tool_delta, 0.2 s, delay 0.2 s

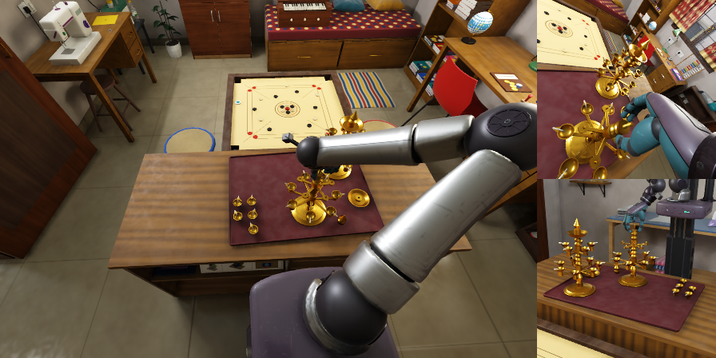R 176 656 493, 0 100 -1, 69 1 72, 33, tips 15 22 124, 24 71 125, 6 71 126, -10 40 66, -22 39 59. Base. Head -6 54. Camera 1717, 0 81 58, 100 0 0

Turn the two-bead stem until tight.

R500500499499501418485t500507500i500494500m500491499r500500499l500500500 B500500500 E500500
